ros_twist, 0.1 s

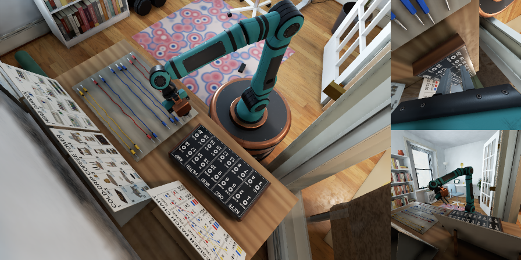R 563 -164 156, -1 64 -76, -92 29 26, 22. Base. Camera 1005 149 1113, -39 -23 -89, -60 79 6

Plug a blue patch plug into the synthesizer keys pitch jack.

twist: {linear: {x: -0.050, y: -0.160, z: -0.136}, angular: {x: 0.40, y: -0.67, z: 0.16}}
gripper: {position: 0.022}
cmd_vel: {linear: {x: 0.000, y: 0.000}, angular: {z: 0.00}}
